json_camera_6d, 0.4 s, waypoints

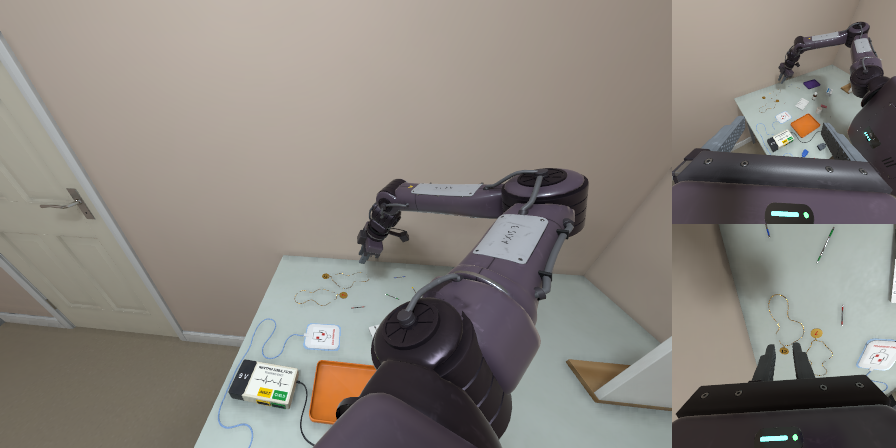R 92 113 780, -24 68 70, -5 71 -70, 24. L -341 51 161, 60 8 80, 73 36 -58, 110. Base. Camera 654, 0 -85 -53
{"right": {"position": [0.092, 0.113, 0.780], "rotation": [0.970, 0.201, 0.140, -0.046, 0.708, -0.704], "gripper": 0.024}, "left": {"position": [-0.341, 0.051, 0.161], "rotation": [0.330, -0.931, -0.159, 0.728, 0.358, -0.584], "gripper": 0.110}, "base": [0.000, 0.000, 0.000]}

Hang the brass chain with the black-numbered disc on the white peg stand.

{"right": {"position": [0.112, 0.198, 0.861], "rotation": [0.995, -0.053, 0.086, 0.101, 0.530, -0.842], "gripper": 0.024}, "left": {"position": [-0.342, 0.051, 0.161], "rotation": [0.330, -0.930, -0.161, 0.728, 0.359, -0.584], "gripper": 0.110}, "base": [0.000, 0.000, 0.000]}
